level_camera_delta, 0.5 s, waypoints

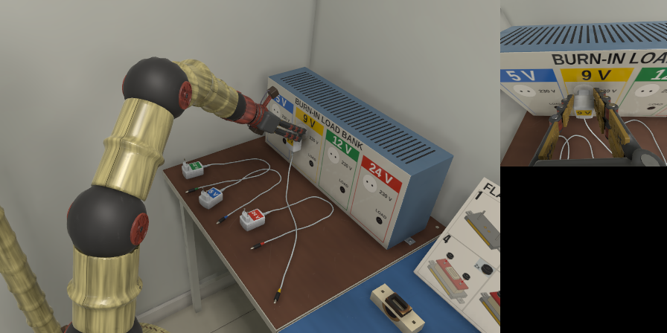R 143 700 1084, 68 57 46, 56 0 -83, 42. Base. Camera 883, 1 62 79, 100 -1 0

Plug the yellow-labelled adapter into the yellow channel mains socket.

R500500499500500499488 B500500500
